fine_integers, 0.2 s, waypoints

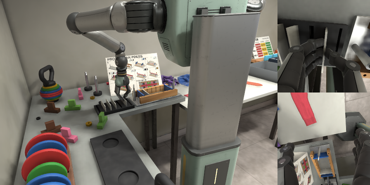R 453 -305 261, 1 0 -100, -100 -2 -1, 126, tips 0 -75 145, 23 74 147, 0 74 147, -23 74 147. L 429 271 59, -1 4 -100, 16 -99 -4, 0, tips 0 9 144, 23 -6 146, 0 -6 146, -23 -7 146. Base. Camera -644 432 548, 89 -22 -39, -26 -96 -4
45348,-30495,26120,-22419,21924,-54,12610,0,-7532,14509,2303,7365,14673,0,7365,14673,-2303,7365,14673,42879,27109,5933,-30893,-2541,85,0,0,925,14376,2303,-611,14641,0,-631,14631,-2303,-657,14570,0,0,0

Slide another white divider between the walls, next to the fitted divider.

45358,-30515,26116,-22421,21928,-39,12610,0,-7528,14510,2303,7360,14675,0,7360,14675,-2303,7360,14675,42946,26895,8062,-30909,-2526,75,0,0,-1906,12532,2303,1101,13804,0,1055,13836,-2303,826,13813,-7,5,1
